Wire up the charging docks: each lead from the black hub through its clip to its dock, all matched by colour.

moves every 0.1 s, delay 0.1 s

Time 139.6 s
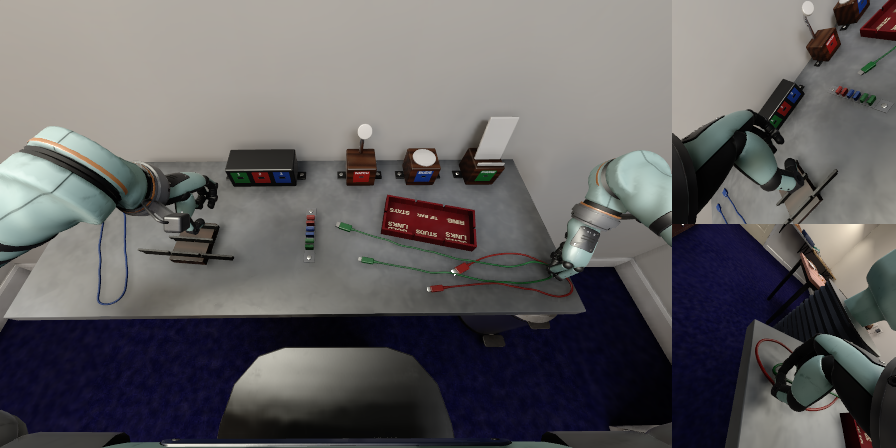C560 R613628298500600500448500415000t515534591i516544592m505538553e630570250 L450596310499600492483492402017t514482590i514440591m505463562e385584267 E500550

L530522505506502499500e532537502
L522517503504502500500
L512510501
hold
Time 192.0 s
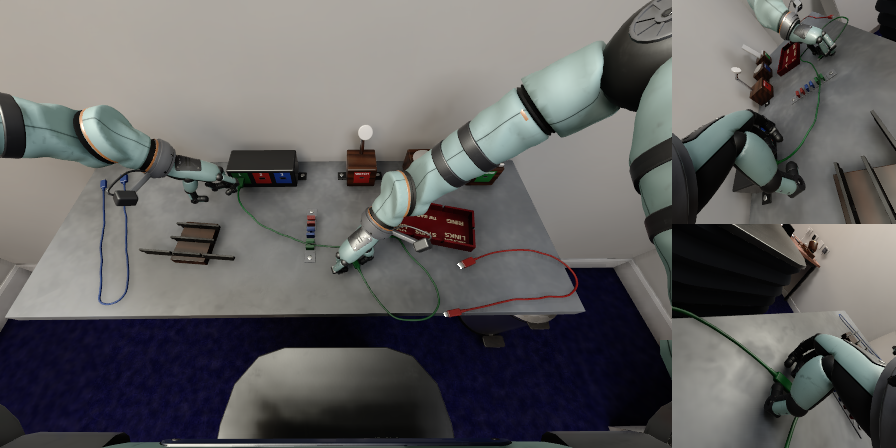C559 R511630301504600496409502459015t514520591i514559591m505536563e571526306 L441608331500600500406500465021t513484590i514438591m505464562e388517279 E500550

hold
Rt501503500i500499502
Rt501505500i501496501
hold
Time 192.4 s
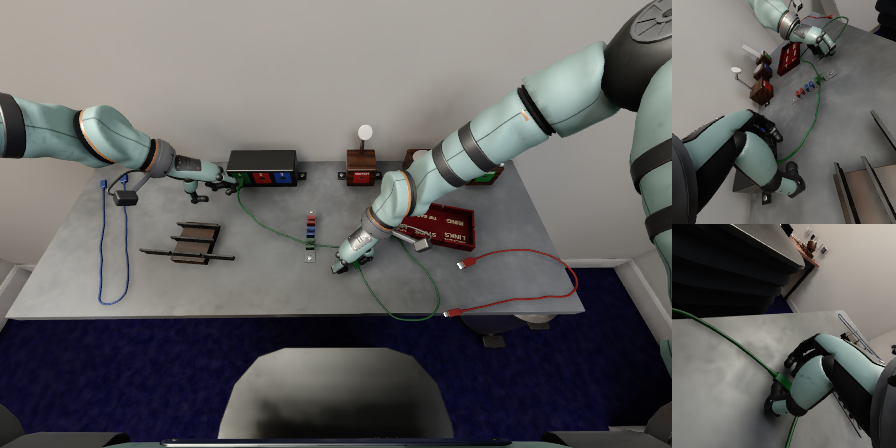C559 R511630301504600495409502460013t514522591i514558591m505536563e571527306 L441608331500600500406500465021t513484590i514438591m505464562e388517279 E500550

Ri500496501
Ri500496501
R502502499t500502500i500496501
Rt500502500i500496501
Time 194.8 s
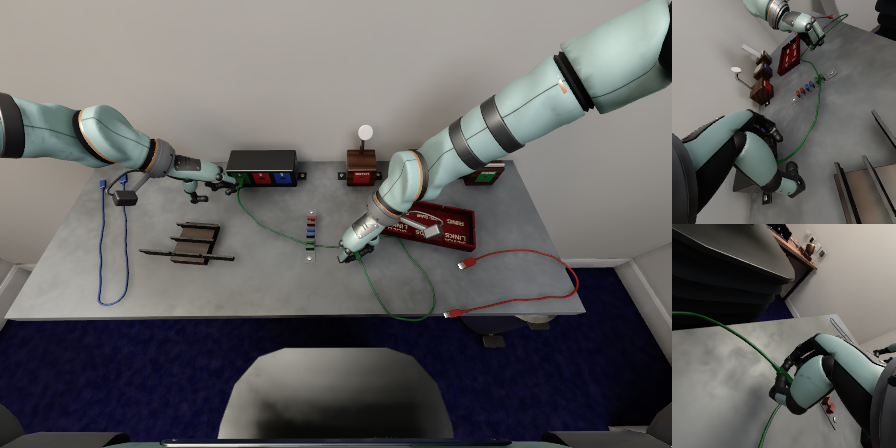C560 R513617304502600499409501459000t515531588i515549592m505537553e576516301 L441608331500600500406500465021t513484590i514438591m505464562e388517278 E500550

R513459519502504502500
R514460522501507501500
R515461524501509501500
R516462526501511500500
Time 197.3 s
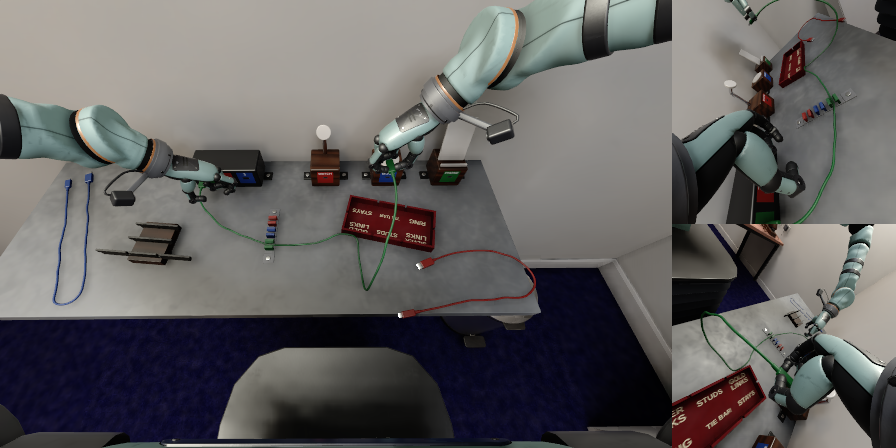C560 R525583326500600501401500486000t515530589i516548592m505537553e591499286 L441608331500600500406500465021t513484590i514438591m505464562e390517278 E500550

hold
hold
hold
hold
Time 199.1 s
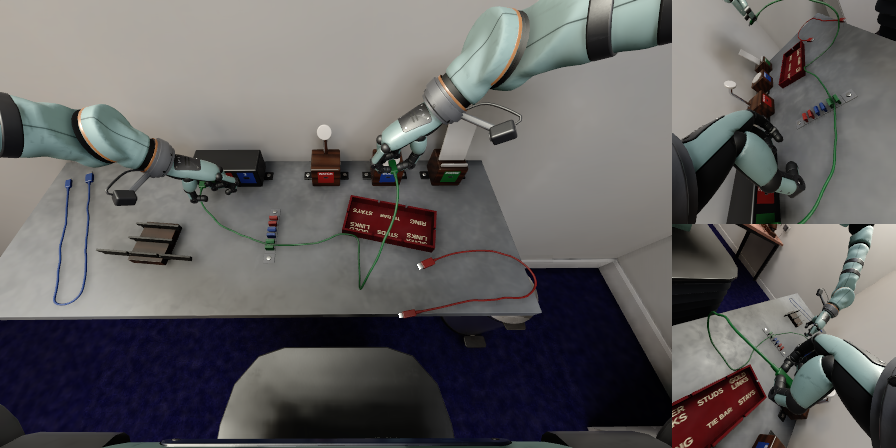C560 R525583326500600501401500486001t515530589i516548591m505537553e590499286 L441608331500600500406500465021t513484590i514438591m505464562e388517278 E500550

R526495505499507500500e525510492
R537494508499510500500e532513488
R543493509499511500500e534515485
R545493510499512500500e533517483
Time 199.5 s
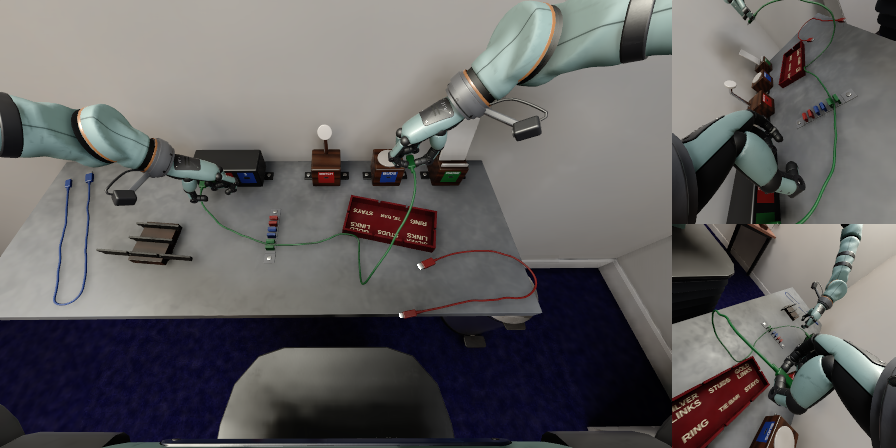C560 R537582329499600500400499498001t515529589i516548591m505537553e603504280 L441608331500600500406500465021t513484590i514438591m505464562e388517278 E500550

R545492511499512500500e528514482
R545492511499512500500e523512483
R544494511499512500500e520513485
R543500510499512499500
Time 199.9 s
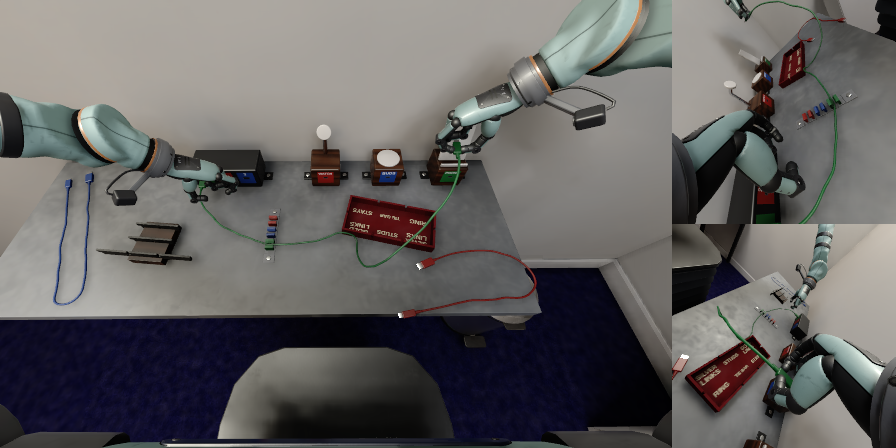C560 R557579333499600499401499516001t515529589i516548591m505537553e614510272 L441608331500600500406500465021t513484590i514438591m505464562e388517278 E500550

R541507509499510499500
R533519506500506500500
R524529504500503500500
R517528503
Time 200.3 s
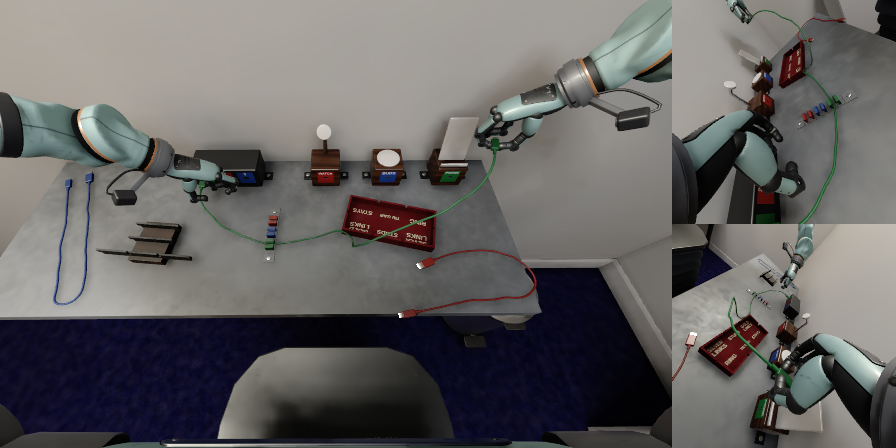C560 R573585337498600498404499528001t515529589i516548591m505537553e618515270 L441608331500600500406500465021t513484590i514438591m505464562e388517279 E500550

R511521501
R505511499
hold
R499499499
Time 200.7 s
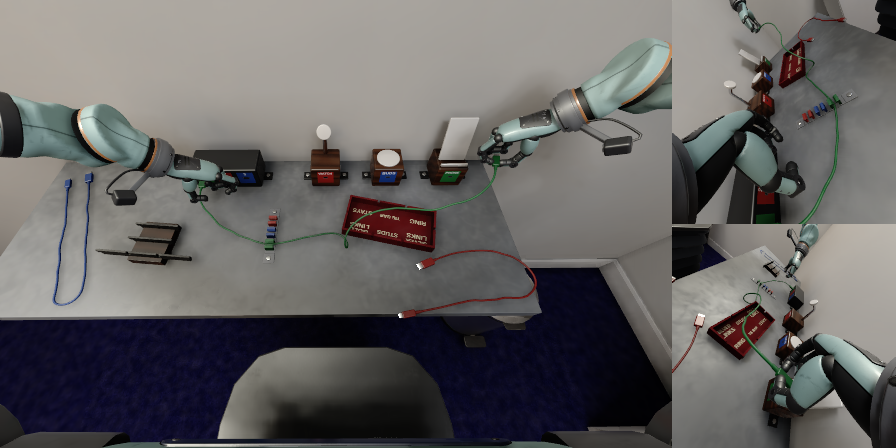C560 R577593338498600497404499529001t515529589i516548591m505537553e619518271 L441608331500600500406500465021t513484590i514438591m505464562e388516278 E500550

hold
hold
R500498499
hold
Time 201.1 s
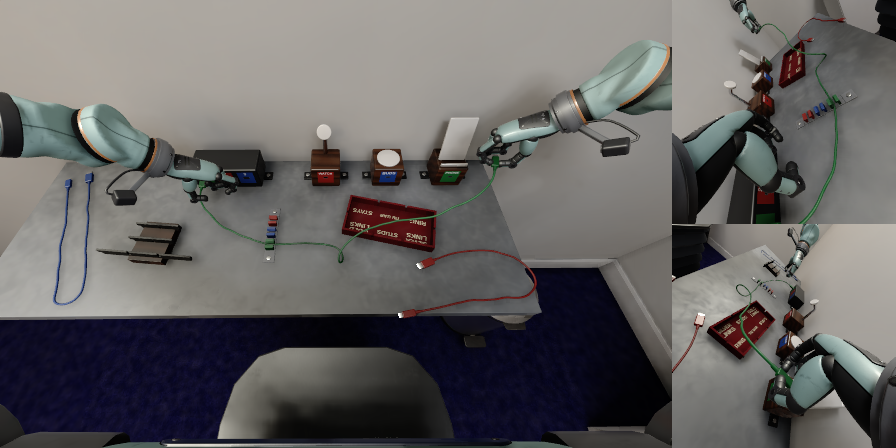C560 R577593338499600498404499529001t515529589i516548591m505537553e619518271 L441608331500600500406500465021t513484590i514438591m505464562e388516278 E500550

hold
hold
R497508499501497502500
R494519500502495505500
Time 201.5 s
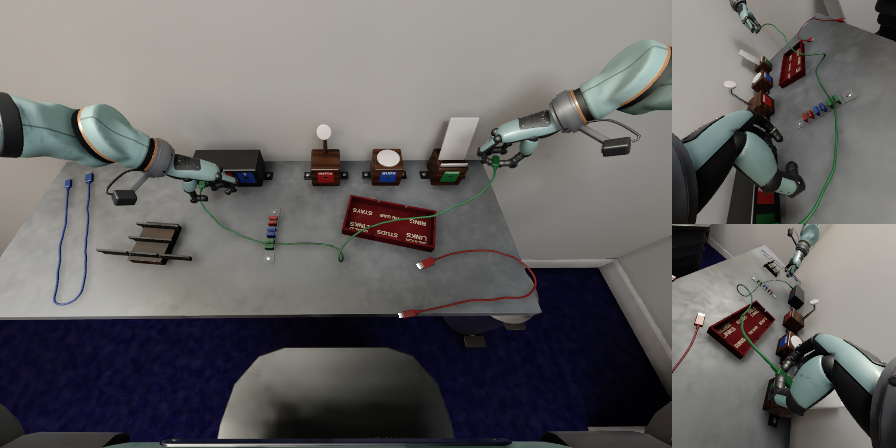C560 R577594338498600498404499528001t515529589i516548591m505537553e619519272 L441608331500600500406500465021t513484590i514438591m505464562e388516279 E500550

R491527502503493508500
R490532503504492509500
R489535502504491510500
R490535502504491510500t503519491i506479478
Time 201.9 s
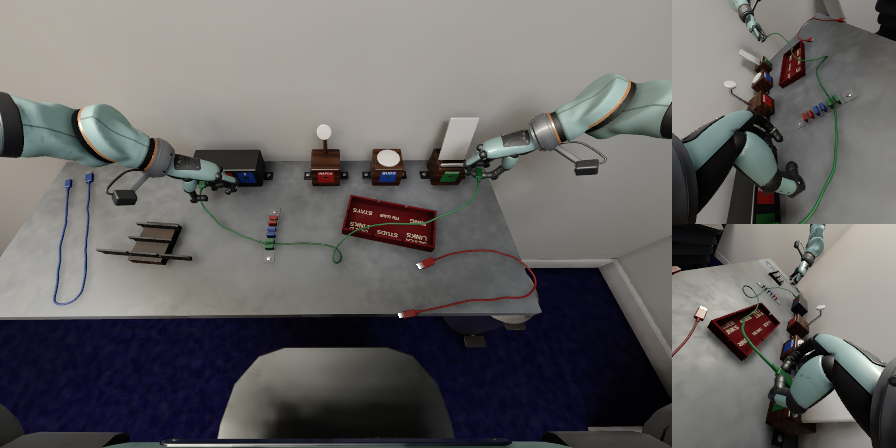C560 R573607339487599501402487517001t515529589i516548591m505537553e618531278 L441608331500600500406500465021t513484590i514438591m505464562e388516278 E500550

R492530505503491508500
R494524508501491506500
R497515511500491504500
R499507513500491501500
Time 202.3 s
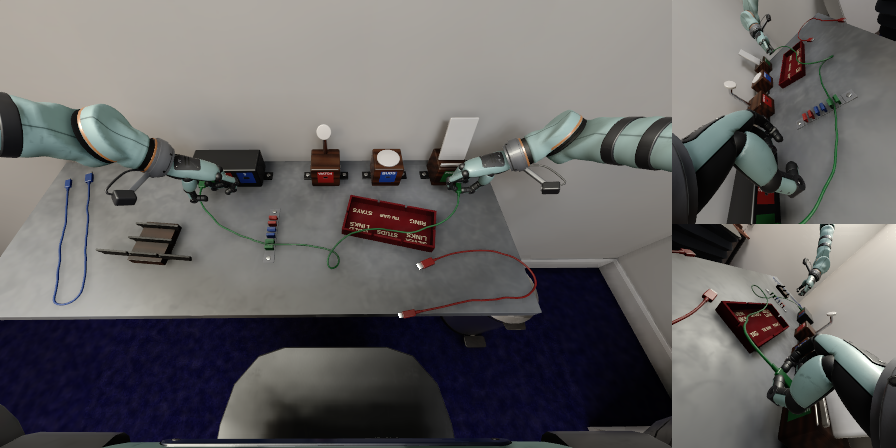C560 R569620342475597501403475502001t516529590i516548590m505537553e613544286 L441608331500600500406500465021t513484590i514438591m505464562e388516278 E500550

R500502509
R500499502500499500500t501521490i506480480
hold
hold
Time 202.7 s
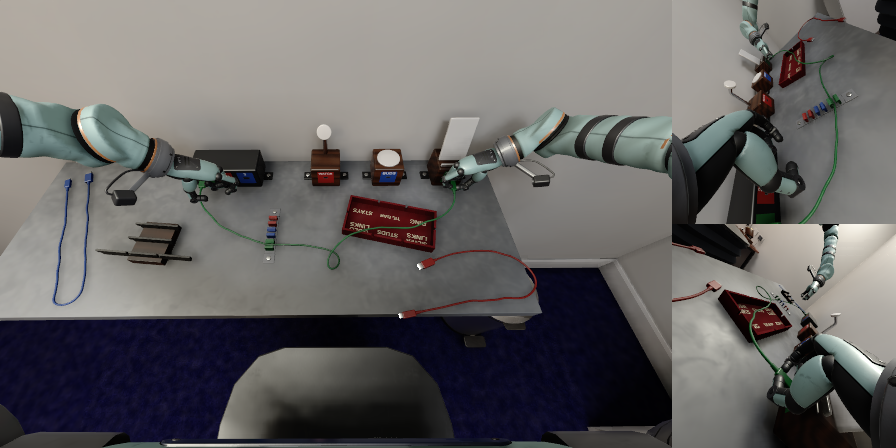C560 R570621346474597499403474496001t516529590i516548591m505537553e610546289 L441608331500600500406500465021t513484590i514438591m505464562e388516278 E500550

hold
hold
R500499500500499498500
R500498500500498495500
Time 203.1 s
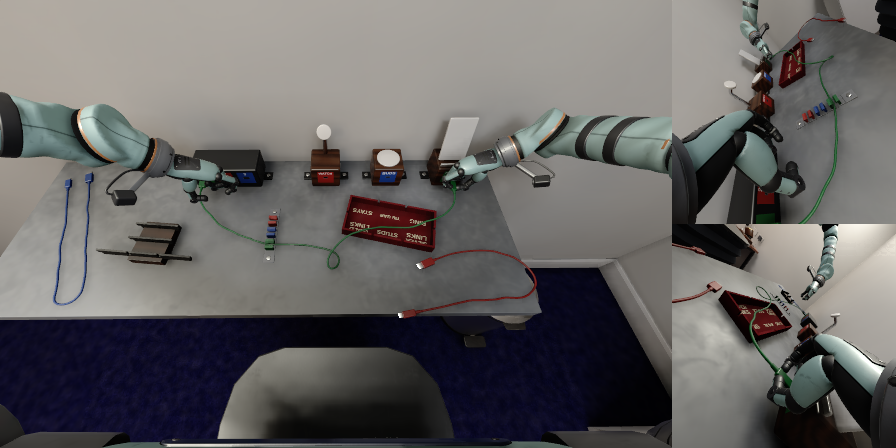C560 R570621346475597499403475496001t516529591i515548591m505537553e610546289 L441608331500600500406500465021t513484590i514438591m505464562e388516278 E500550

R499498499499498495500
R499498499499498495500
R500498499500498495500
R499498499500498495500
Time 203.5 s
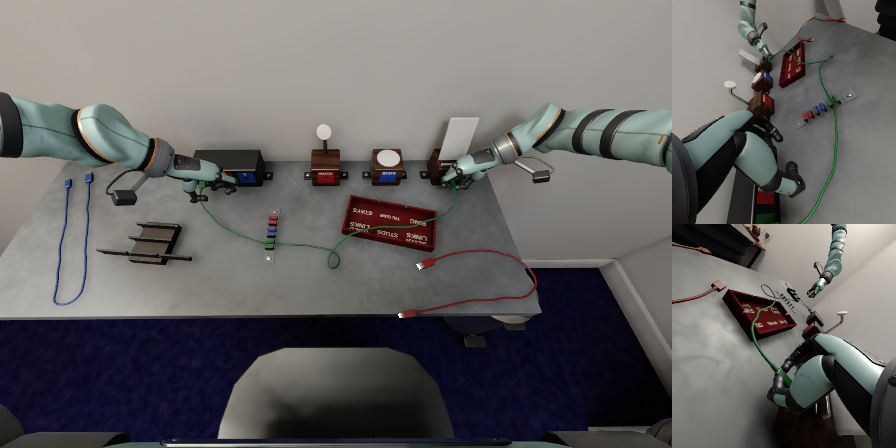C560 R570621346482598497402482493001t516529591i515548591m505537553e608543290 L441608331500600500406500465021t513484590i514438591m505464562e388516278 E500550

R499499499500498495500
R499498500500498495500
R500498500499498495500
R500499499499498495500
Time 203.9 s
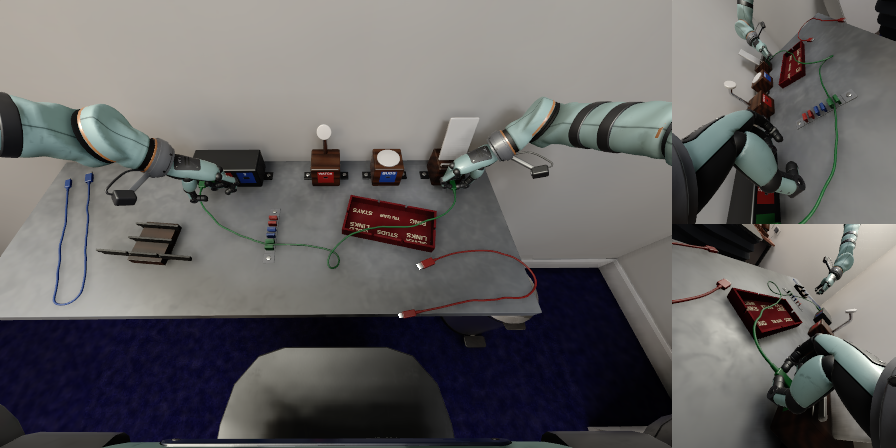C560 R570621346490599497401489490001t516529591i515548591m505537553e606542292 L441608331500600500406500465021t513484590i514438591m505464562e388516278 E500550

R499499499500498495500
R499498499500498495500
R500498499
hold
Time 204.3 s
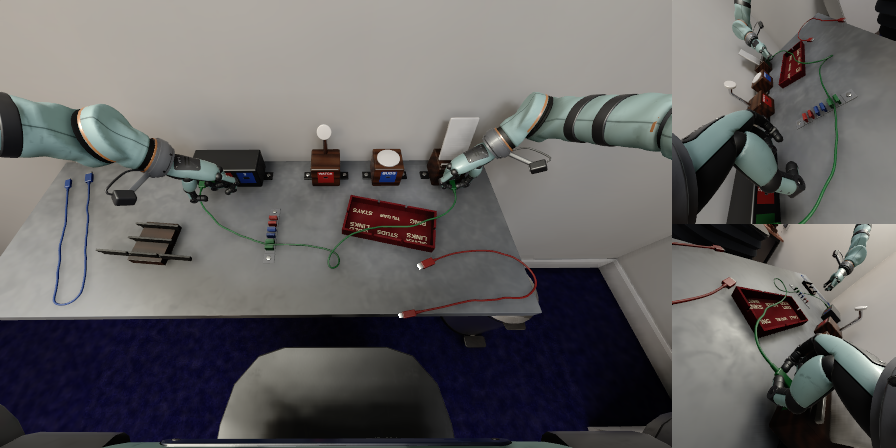C560 R570621346497600496401496488001t516529591i515548591m505537553e605540293 L441608331500600500406500465021t513484590i514438591m505464562e388516278 E500550

hold
R500498500500499498500
R500498502500499497500
R500498503
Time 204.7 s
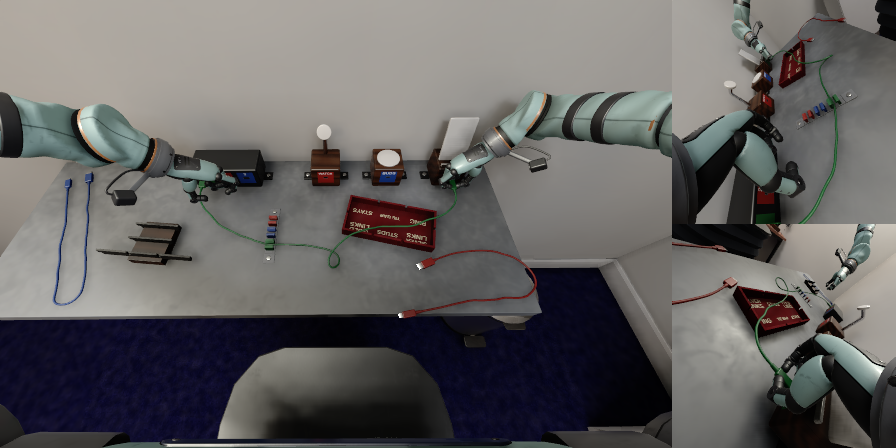C560 R570621347499600495401498487001t516529591i515548591m505537553e603540294 L441608331500600500406500465021t513484590i514438591m505464562e388516278 E500550

R500498504
R500499504t501521488
R500498504
R501498504
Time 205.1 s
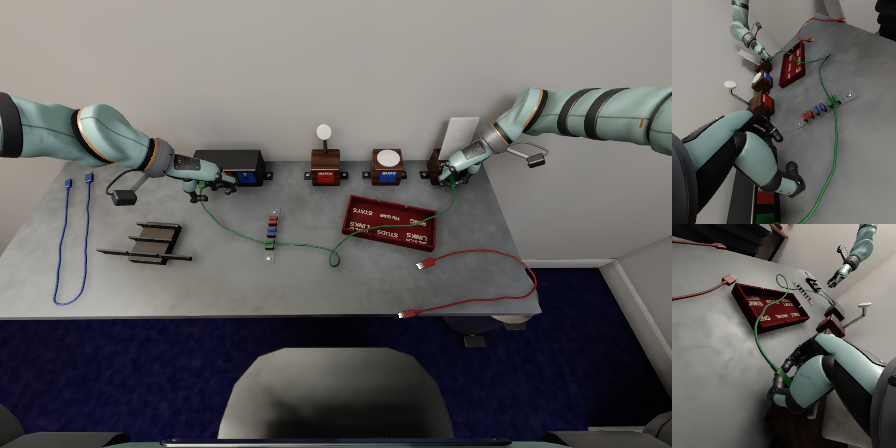C560 R570621349500600495401499487001t516529591i516548590m505537553e602541295 L441608331500600500406500465021t513484590i514438591m505464562e388516279 E500550

R501499505
R501499506
R501498506
R501498506
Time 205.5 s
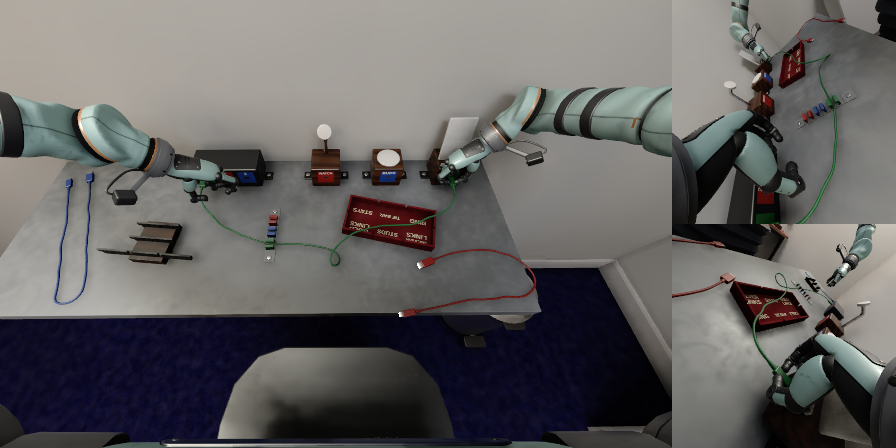C559 R570621350499600495401499487001t518529591i516548590m505537553e601542297 L441608331500600500406500465021t513484590i514438591m505464562e388517279 E500550

R501498507
Rt500523483i504481485
hold
R501499502
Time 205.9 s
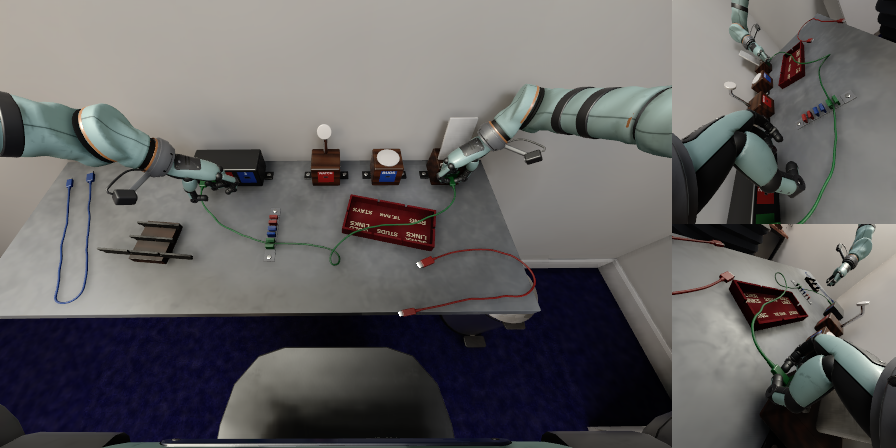C559 R570621352499600496401499486001t518529591i516548590m505538553e600543298 L441608332500600500406500465021t513484590i514438591m505464562e388517280 E500550

R501498499
R500498499
R500498499
hold
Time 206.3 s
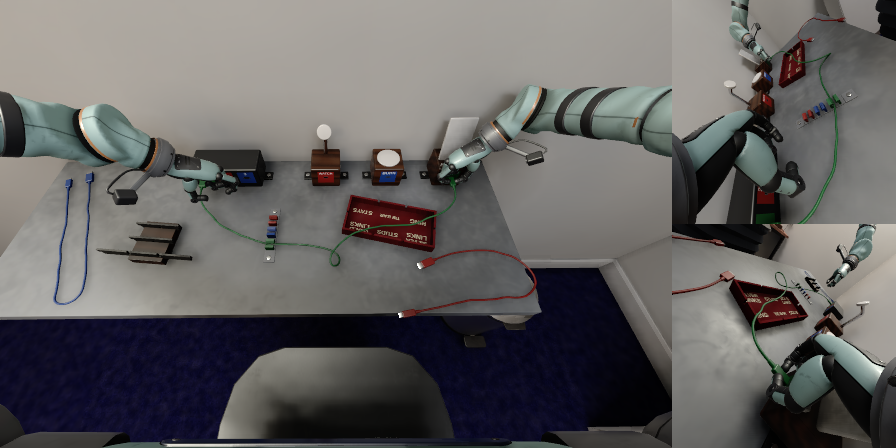C560 R570621350499600496401499487001t518530590i516548591m505538553e602541295 L441608331500600500406500465021t513484590i514438591m505464562e388517279 E500550

hold
R500498499500500500500
hold
hold
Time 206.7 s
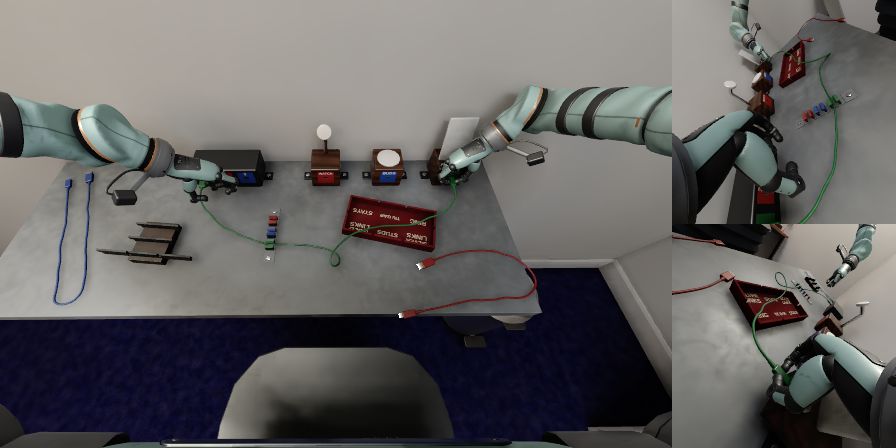C560 R570621350499600496401499487001t518530590i516549591m505538553e602541295 L441608331500600500406500465021t513484590i514438591m505464562e388516278 E500550

hold
Rt500519488i504482487
Rt500509495i502491495
Rt500499500i501500500
Rt500499500i500501500
Rt500499500i499502500
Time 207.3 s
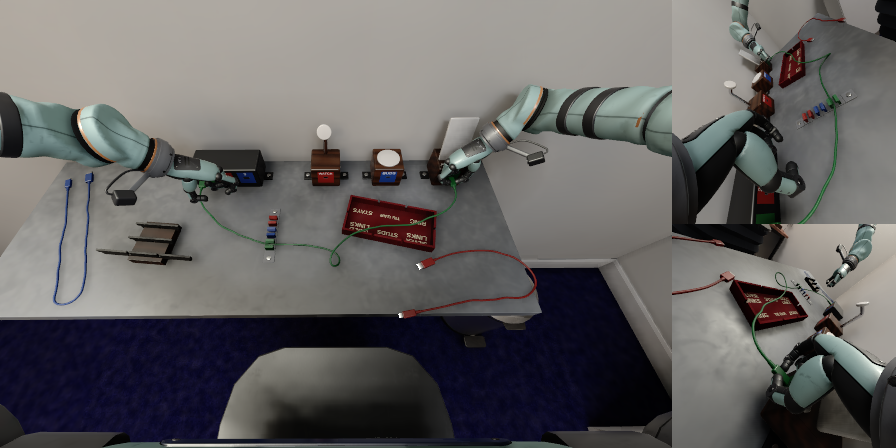C560 R570621350499600496401499487003t518528591i517549591m505538553e602541295 L441608331500600500406500465021t513484590i514438591m505464562e388516278 E500550

Rt500498499i499502499
hold
Ri499501500
hold
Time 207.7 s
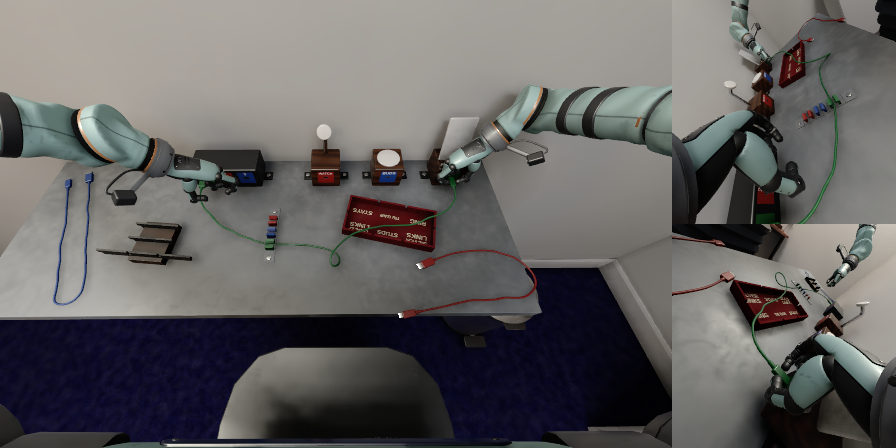C560 R570621350499600496401499487006t518526590i516551591m505538553e602541295 L441608331500600500406500465021t513484590i514438591m505464562e388516278 E500550

hold
R500499499
R500499496500501500500
R500499493501503500500
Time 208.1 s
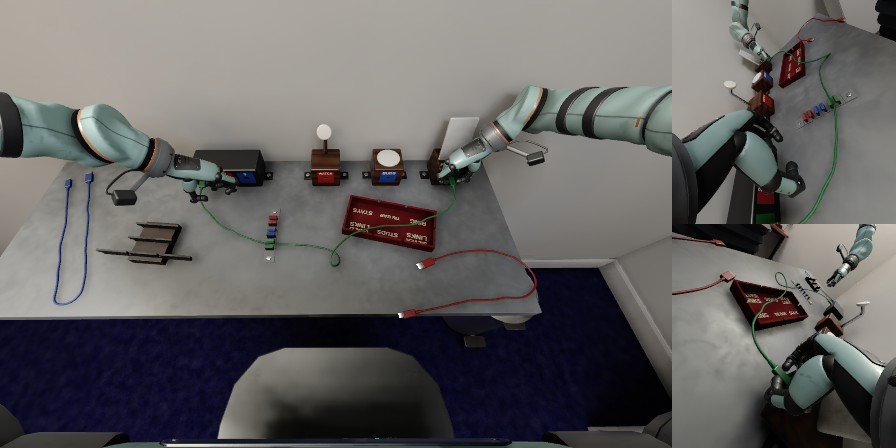C560 R570621349499600496401499487007t518526590i515552591m505538553e602541295 L441608331500600500406500465021t513484590i514438591m505464562e388516278 E500550

R501500492502504500500m500500501
R500499491502504500500t498500500m500500505
R500499490502504500500t497500500i500501500m500499507
R500499491502503500500m500499506
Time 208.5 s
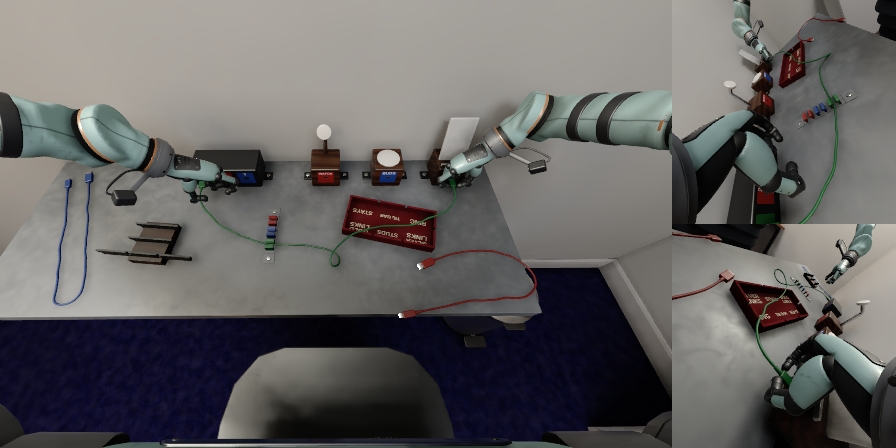C560 R570622346500600500400500493006t517526590i515552591m505537557e607538291 L441608331500600500406500465021t513484590i514438591m505464562e388516278 E500550

R500499494501502500500m500500505
R500499497m500500503
hold
Rm500500501
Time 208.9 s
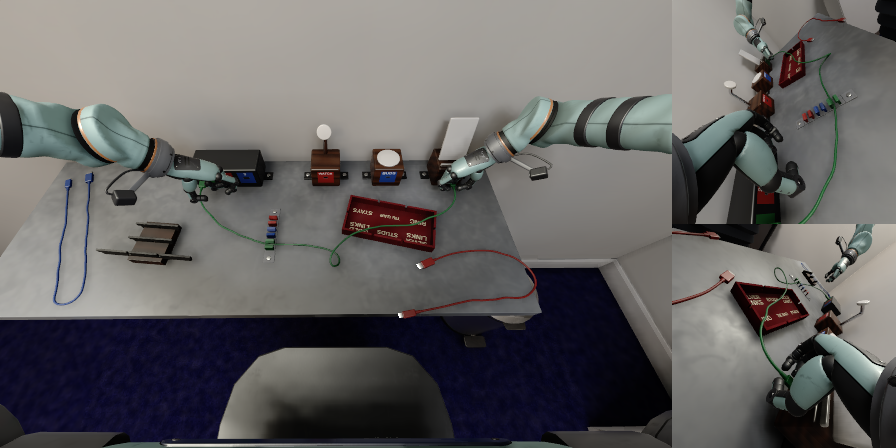C560 R570622345500600500400500495007t515526590i515553591m505536562e608538290 L441608331500600500406500465021t513484590i514438591m505464562e388516278 E500550

hold
hold
Rt499501500
R499498498
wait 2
Ri500499500
Rt500504500i500496500
hold
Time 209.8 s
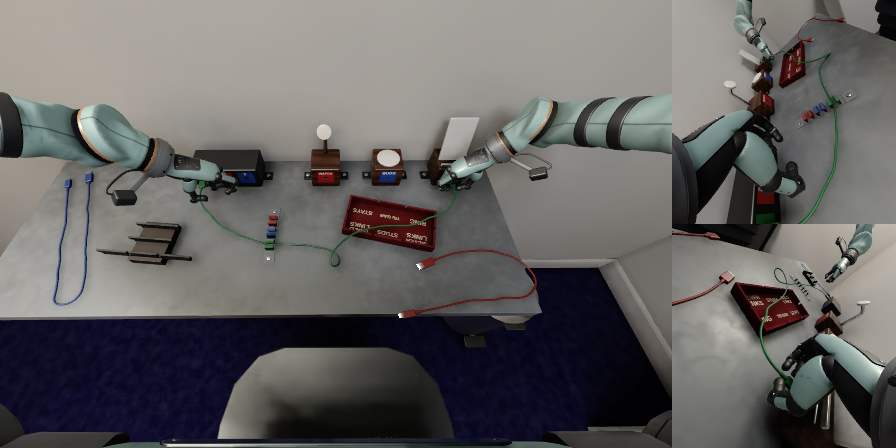C560 R570622345500600500400500495006t514526590i515552591m505537562e608538290 L441608331500600500406500465021t513484590i514438591m505464562e388516278 E500550

Ri500495500
Rt500502500i500495500
Rt500502500
Rt500503500i501495500
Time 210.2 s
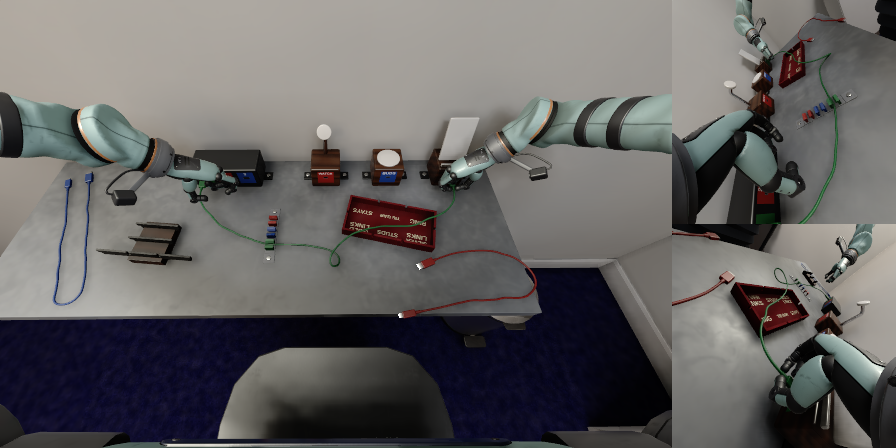C560 R570622345500600500400500495000t515530590i515547592m505537562e608538290 L441608331500600500406500465021t513484590i514438591m505464562e388516278 E500550

Rt500501499i500497499
Rt502511494i503488493m500500498
Rt503520486i504481484m500500497
Rt504523483i506479481
